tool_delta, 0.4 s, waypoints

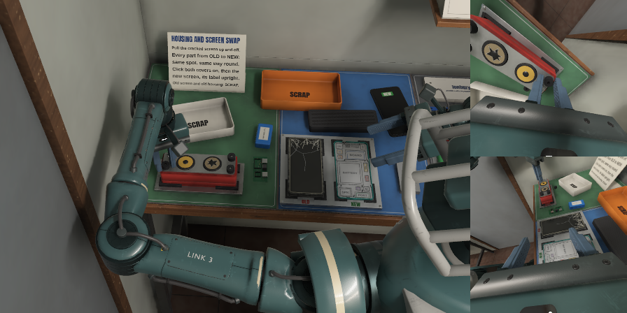R 290 863 734, -86 51 5, 6 0 100, 78. L -156 938 747, 0 100 1, -93 0 -36, 21. Base. Camera 1010, 0 77 63, 100 0 0

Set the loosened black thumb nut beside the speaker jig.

R500500500500500500500 L500500501500500466490
